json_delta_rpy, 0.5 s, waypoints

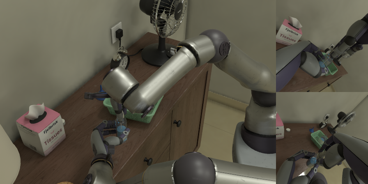R 538 -81 209, 1 -3 -100, -5 -100 3, 16, tips 16 31 137, 24 65 138, 6 62 137, -11 28 71. L 542 -75 149, -63 -75 -20, -76 65 -5, 31, tips 18 -26 137, 24 -74 138, 6 -74 138, -14 -72 134. Camera 473 698 933, 1 -77 -63, -100 1 -2

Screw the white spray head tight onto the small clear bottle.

{"right": {"position": {"x": -0.4, "y": -0.1, "z": -1.0}, "rotation": {"roll": 0.1, "pitch": 0.4, "yaw": -1.8}, "grip": 0.01, "thumb": {"thumb_x": 1.0, "thumb_y": 4.0, "thumb_z": -1.0}, "index": {"index_x": 0.0, "index_y": -2.0, "index_z": -1.0}, "middle": {"middle_x": 0.0, "middle_y": -1.0, "middle_z": -1.0}, "ring": {"ring_x": 0.0, "ring_y": 0.0, "ring_z": -1.0}}, "left": {"position": {"x": 0.2, "y": 0.9, "z": -0.1}, "rotation": {"roll": -0.1, "pitch": -0.1, "yaw": 0.1}, "grip": 0.15, "thumb": {"thumb_x": -0.4, "thumb_y": -31.1, "thumb_z": -10.0}, "index": {"index_x": -2.0, "index_y": 19.2, "index_z": -6.6}, "middle": {"middle_x": 0.0, "middle_y": 11.0, "middle_z": -4.0}, "ring": {"ring_x": 0.0, "ring_y": 4.3, "ring_z": -1.3}}}
